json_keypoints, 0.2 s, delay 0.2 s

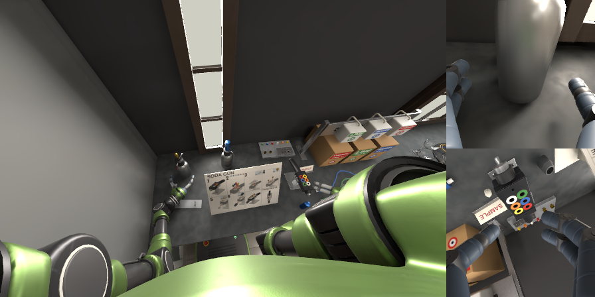R 270 -558 222, 62 12 -77, 23 92 33, 50, tips 0 -34 145, 12 33 147, -12 33 146. L 520 185 59, 96 -16 -23, -16 -99 0, 120, tips 0 69 145, 12 -68 147, -12 -68 147. Base. Camera 101 -13 974, 54 -9 -83, -17 -99 0
{"right": {"points": [195.5, -572.1, 314.8, 262.2, -590.2, 210.7, 278.5, -525.9, 233.5], "thumb": [0.0, -34.3, 145.1], "index": [11.5, 32.8, 146.8], "middle": [-11.5, 33.0, 146.4]}, "left": {"points": [404.4, 203.6, 86.3, 508.4, 115.7, 58.7, 531.1, 253.7, 59.2], "thumb": [0.0, 68.7, 145.4], "index": [11.5, -68.2, 147.1], "middle": [-11.5, -68.3, 146.8]}, "base": [0.0, 0.0, 0.000]}

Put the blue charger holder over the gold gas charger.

{"right": {"points": [190.2, -555.5, 277.3, 236.5, -580.7, 163.9, 242.0, -510.9, 172.6], "thumb": [0.0, -34.6, 145.1], "index": [11.5, 33.0, 146.8], "middle": [-11.5, 33.2, 146.4]}, "left": {"points": [404.7, 203.4, 86.2, 508.6, 115.6, 58.7, 531.3, 253.5, 59.0], "thumb": [0.0, 68.8, 145.3], "index": [11.5, -68.3, 147.0], "middle": [-11.5, -68.2, 146.9]}, "base": [0.1, 0.0, 0.000]}
